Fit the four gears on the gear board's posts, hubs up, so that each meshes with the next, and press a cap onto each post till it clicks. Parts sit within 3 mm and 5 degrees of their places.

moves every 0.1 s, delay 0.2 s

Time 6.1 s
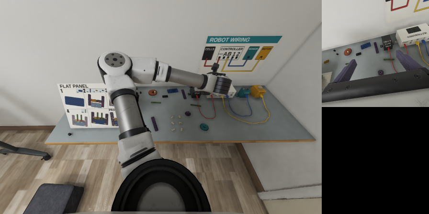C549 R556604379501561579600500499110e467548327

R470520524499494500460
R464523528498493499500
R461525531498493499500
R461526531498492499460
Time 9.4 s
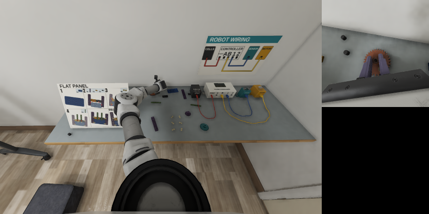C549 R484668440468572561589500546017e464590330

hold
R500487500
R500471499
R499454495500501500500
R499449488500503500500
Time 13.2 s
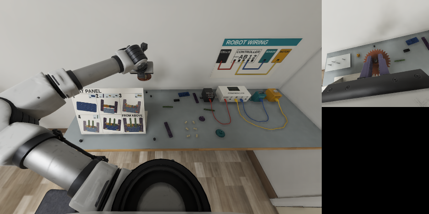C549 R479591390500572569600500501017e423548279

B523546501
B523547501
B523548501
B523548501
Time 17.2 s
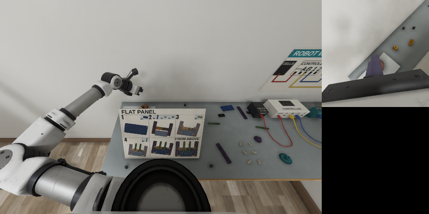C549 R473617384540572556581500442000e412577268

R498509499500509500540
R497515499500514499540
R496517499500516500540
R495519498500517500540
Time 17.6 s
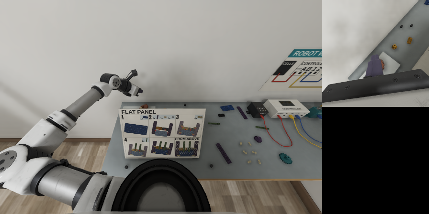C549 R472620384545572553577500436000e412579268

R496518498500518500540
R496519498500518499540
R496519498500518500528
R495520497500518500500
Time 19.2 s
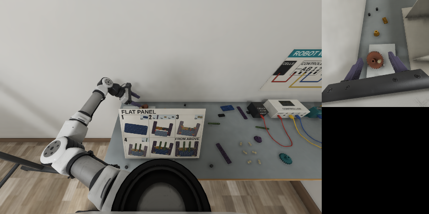C549 R467640382568572514521500402070e420598283

R498504504492488499500
R498505505491486499500
R498505505490485499500
R498505505490484499500
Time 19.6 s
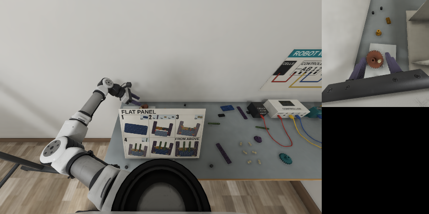C549 R466641383567572516532492405046e420598283

R498505505489484499500
R497505505489484499500
R497505506490484498500
R497505506490484499500
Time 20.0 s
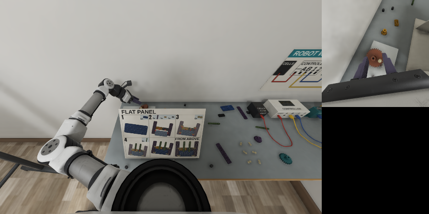C549 R466644385564574520551478417038e419596283

R498505505490485499500
R498505505490485499500
R498505504490484499500
R498505504490484499500
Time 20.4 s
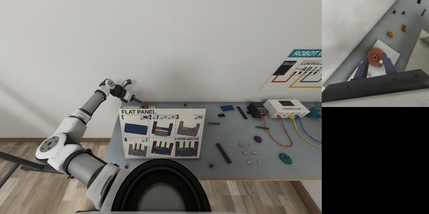C549 R465646387561576523567466434038e419594284

R499505503490486499500
R500507503492488499500
R503512501495493499500
R505515499
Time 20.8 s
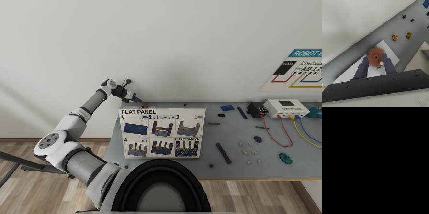C549 R464648389557579524578457455038e419591285

R504512499
hold
hold
hold
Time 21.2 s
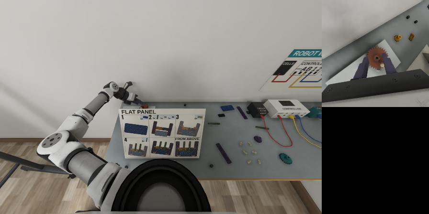C549 R466652389557579524580455459038e420593286

R506510500
R512518500500500499462
R513519499
R507512499
R503507499
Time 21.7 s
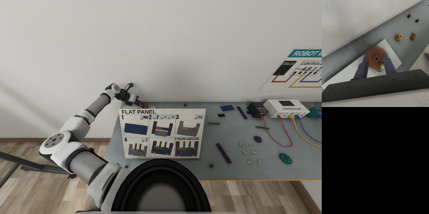C549 R468656389557579524579455459038e420595286

hold
R501502500499500500500
hold
hold
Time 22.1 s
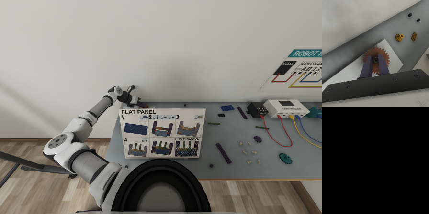C549 R470659389557578524579455459017e421597286

R501489500
R501476499
R499467497502503501500
R497471494503507502500
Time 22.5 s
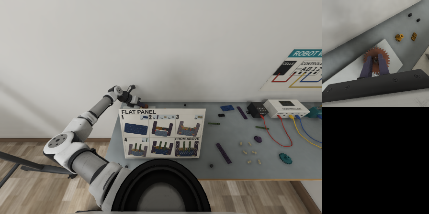C549 R470658389557578523579454459017e421596286

R496481494504511503500
R496492494505515504500
R497498494506517505500
R498500494507517505500
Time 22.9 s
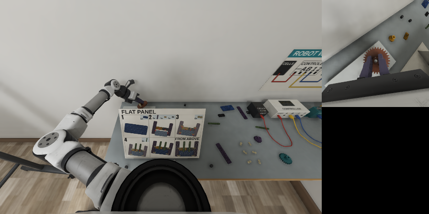C549 R469647387557579522577458451017e419590285

R498500494506517505500
R497501494506517505500
R496501494506517505500
R496502493506517505500
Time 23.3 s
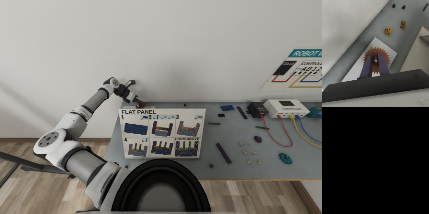C549 R468647384556581516565468431017e419590286

R497501492506517505500
R496501493507517505500
R496501493507516505500
R496502493506516505500
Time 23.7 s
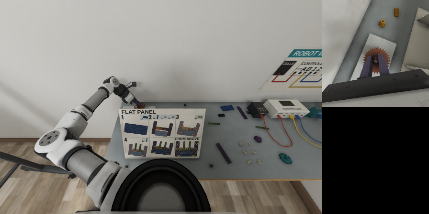C549 R466647382553584510548479415017e420590286

R496502493506517506500
R496502493506517505500
R497502494506516505500
R498503495505514504500
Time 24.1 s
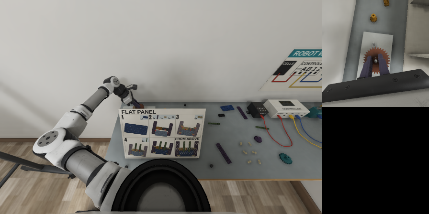C549 R465648379549587506528491405017e419589286

R504505497504510503500
R508508498502506502500
R507506499
R503503499
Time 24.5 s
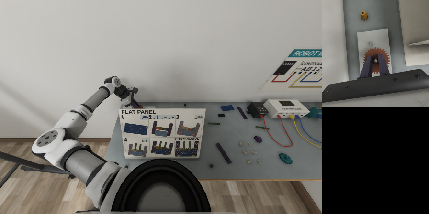C549 R464649377545589504510499400017e419589286

hold
R500500500
hold
R501502501
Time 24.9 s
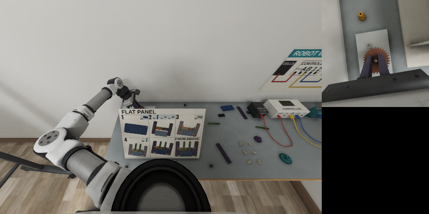C549 R466651376544590503507500400017e419590286

R502506501
R503509501500499500500
R502508501
R500507500
R499508500
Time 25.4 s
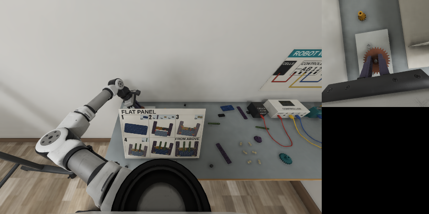C549 R467653377544590503508500400017e420591287

R499509500
R500509500
R500506500
hold
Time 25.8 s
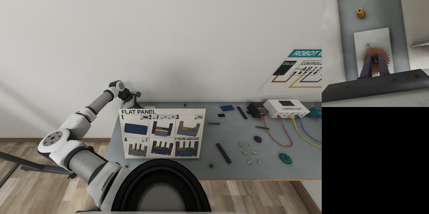C549 R467656377544590503508500400017e420592287

hold
R501503499
R502502499
hold
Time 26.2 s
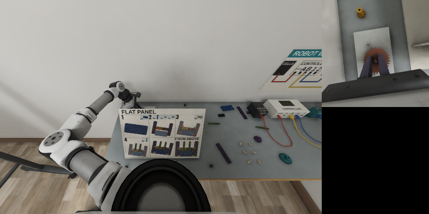C549 R467657377544590504508500400017e420593287

R502502499
hold
R500500500
hold
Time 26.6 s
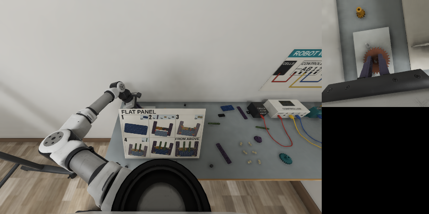C549 R467657377543590504508500400017e420593287

hold
R500506500
R500511500
R500513500
R500510500
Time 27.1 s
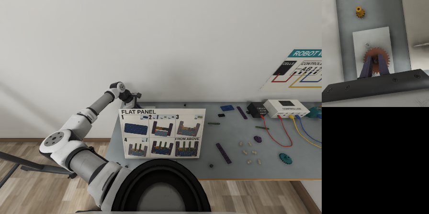C549 R467659377544590503508500400017e420593287

R500507500
R500506500500500500510
hold
hold
